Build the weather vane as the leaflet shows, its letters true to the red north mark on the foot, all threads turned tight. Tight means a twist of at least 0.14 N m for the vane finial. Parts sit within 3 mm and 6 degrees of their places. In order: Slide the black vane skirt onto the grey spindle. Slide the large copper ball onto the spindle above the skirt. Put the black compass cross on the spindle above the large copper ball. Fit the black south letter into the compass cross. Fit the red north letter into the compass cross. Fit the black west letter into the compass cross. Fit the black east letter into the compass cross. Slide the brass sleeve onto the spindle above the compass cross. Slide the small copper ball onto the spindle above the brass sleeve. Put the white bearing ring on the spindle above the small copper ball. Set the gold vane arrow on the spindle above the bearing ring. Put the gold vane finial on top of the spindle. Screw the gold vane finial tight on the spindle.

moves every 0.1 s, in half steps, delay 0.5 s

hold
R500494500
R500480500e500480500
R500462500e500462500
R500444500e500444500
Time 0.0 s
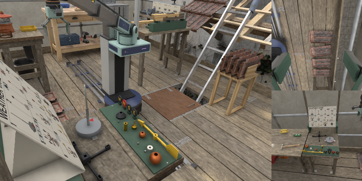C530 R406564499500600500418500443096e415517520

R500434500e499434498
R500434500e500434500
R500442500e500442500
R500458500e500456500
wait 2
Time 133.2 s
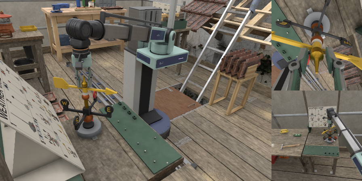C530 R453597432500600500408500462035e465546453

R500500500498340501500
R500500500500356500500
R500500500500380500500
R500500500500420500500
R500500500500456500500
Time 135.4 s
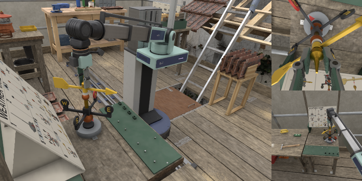C530 R453597432500600500571500430025e465546453

R503498501500664500500
R503498501500664500500
R503498501500664500500
R500498500500664500500
R500498500500666500500
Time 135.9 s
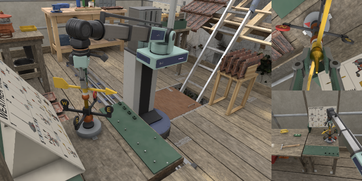C530 R452597432500600500485500401025e465546453

R500498500500666500500
R500498500500666500500
R500498500500664500500
R500498500500664500500
R500498500500664500500
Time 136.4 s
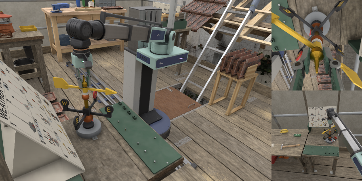C530 R453597432500600500405500470025e465546453

R500500500500664500500
R500500500500666500500
R500500500500666500500
R500500500500666500500
R500500500500664500500
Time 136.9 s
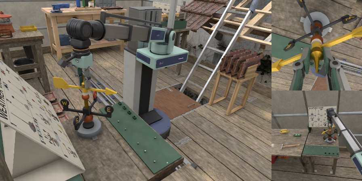C530 R453597432500600500423500564025e465546453

R501500502500664500500
R501500502500664500500
R501500502500664500500
R501500502500664500500
R501500502500654500500
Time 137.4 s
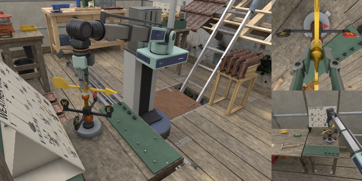C530 R453597432500600500535500594025e465546453

R501500502500636500500
R501500502500602500510
R501500502500562500500
hold
hold
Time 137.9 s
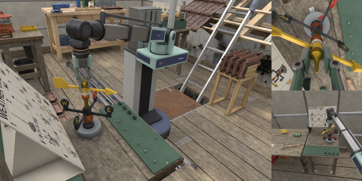C530 R453597432500600500599500511025e465546453

R500500500500486500500
R500498500500456500500
R500500500500418500500
R500500500500384500500
R500500500500360500500
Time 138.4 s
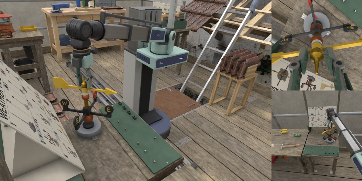C530 R453597432500600500594500466035e465546453

R500500500500346500500
R500500500500340500500
R500500500500340500500
R500500500500340500500
R500500500500340500500
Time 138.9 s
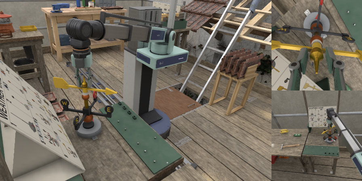C530 R453597432500600500598500519035e465546453

R500500500500338500500
R500500500500338500500
R500500500500338500500
R500500500500338500500
R500500500500338500500
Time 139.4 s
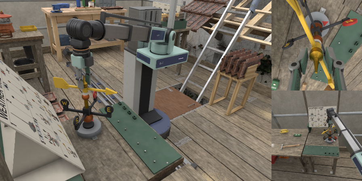C530 R453597432500600500529500596035e465546453

R500500500500340500500
R500500500500340500500
R500500500500340500500
R500500500500338500500
R500500500500338500500
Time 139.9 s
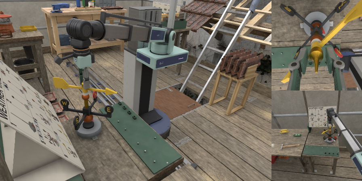C530 R453597432500600500428500570035e465546453

R500500500500348500500
R500500500500368500500
R500500500500402500500
R500500500500440500500
hold
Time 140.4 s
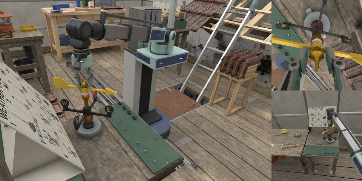C530 R453597432500600500405500469035e465546453

hold
hold
hold
R500500500500500500478
hold
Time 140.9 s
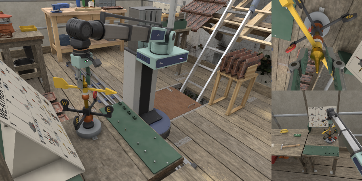C530 R453597432500600500442500419035e465546453

hold
hold
hold
hold
R500500500500506500500
R500500500500528500500
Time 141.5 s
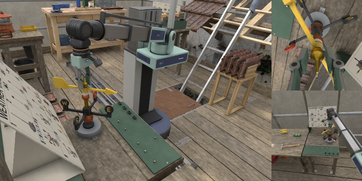C530 R453597432500600500444500417025e465546453

R500500500500558500500
R500500500500594500500
R500500500500622500500
R500500500500640500500
R500500500500648500500
R499500498500650500500
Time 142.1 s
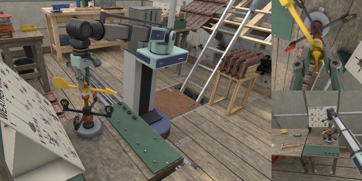C530 R453597432500600500438500421025e465546453

R499500498500652500500
R499500498500652500500
R499500498500652500500
R500500500500652500500
R500500500500652500500
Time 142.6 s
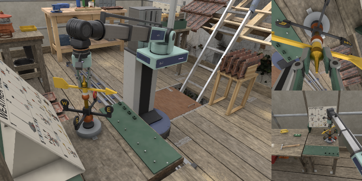C530 R453597432500600500400500504025e465546453

R500500500500652500500
R500500500499650498500
R500500500499650498500
R500500500500648500500
R500500500500634500500
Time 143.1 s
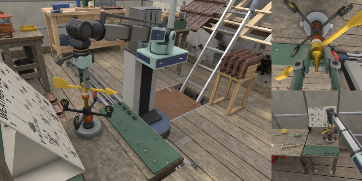C530 R453597432500600500443500582025e465546453

R500500500500616500500
R500500500500594500500
R500500500500582500500
R500500500500574500500
R500500500500572500500
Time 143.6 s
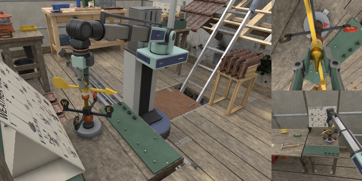C530 R453597432500600500548500588025e465546453

R500500500500572500500
R500500500500572500500
R500498500500572500500
R500498500500572500500
R500498500500570500500
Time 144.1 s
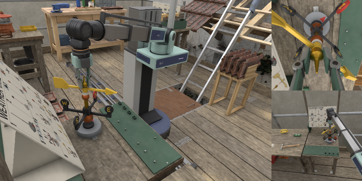C530 R453598432500600500585500552025e465546453

R500498500500568500500
R500498500500550500500
R500498500500530500500
hold
hold
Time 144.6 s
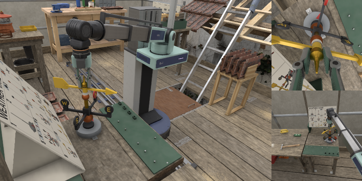C530 R453598432500600500600500503025e465546453

hold
hold
hold
hold
R500496500
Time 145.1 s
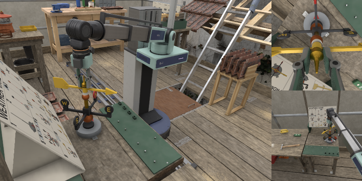C530 R453598432500600500598500482025e465546453

hold
hold
R500496500500502500535
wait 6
R501500502500502500500
hold
hold
R500494500
R500480500
R500452500
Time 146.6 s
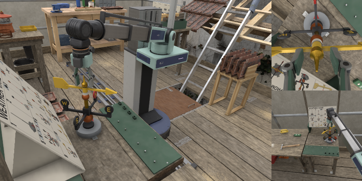C530 R452597432500600500598500481060e465545453

R500418500
R506396511500500500512
R517390532
R533408559500500500530
R546432586
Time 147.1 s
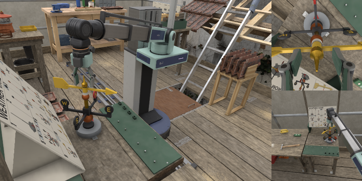C530 R453596432500600500598500481060e465543453

R549456589500500500515
R541474577
R528484552
hold
hold
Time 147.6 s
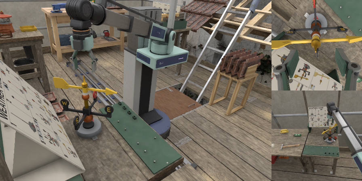C530 R455577437500600500598500481090e469527459

hold
hold
hold
hold
R500502500
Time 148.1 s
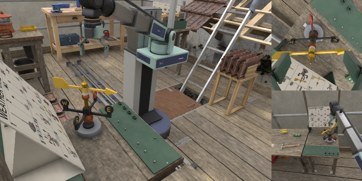C530 R462572449500600500598500481096e474524469

hold
hold
hold
hold
hold
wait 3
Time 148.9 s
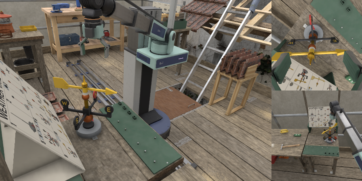C530 R462572449500600500598500480096e474524469

hold
hold
hold
hold
hold
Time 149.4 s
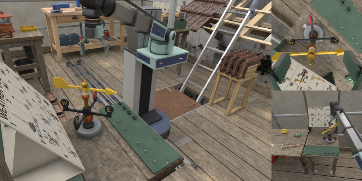C530 R462572449500600500598500480096e474524469

done
